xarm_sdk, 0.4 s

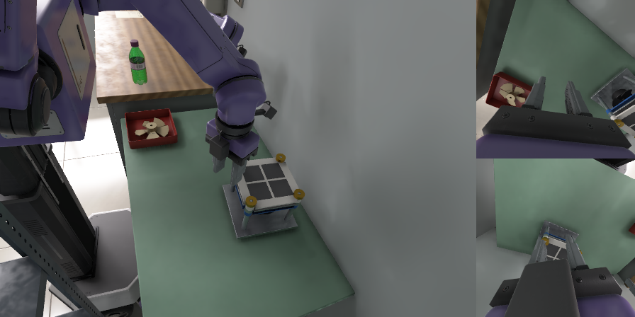R 419 -301 264, 1 0 -100, -56 83 -1, 40. L 502 89 194, 0 0 -100, 44 -90 0, 40. Base. Camera 288 -655 696, 27 64 -71, 96 -27 13
right.set_servo_cartesian([418.6, -300.8, 263.9, -179.7, 0.5, -146.1])
right.set_gripper_position(361)
left.set_servo_cartesian([501.7, 88.9, 194.4, -180.0, 0.1, 26.2])
left.set_gripper_position(361)
base.move(0.0, 0.0, 0.0)

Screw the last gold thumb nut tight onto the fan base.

right.set_servo_cartesian([416.9, -300.8, 265.3, -179.9, 0.2, -146.1])
left.set_servo_cartesian([502.1, 88.5, 194.2, -180.0, 0.0, 26.3])
base.move(-0.1, 0.0, 0.0)
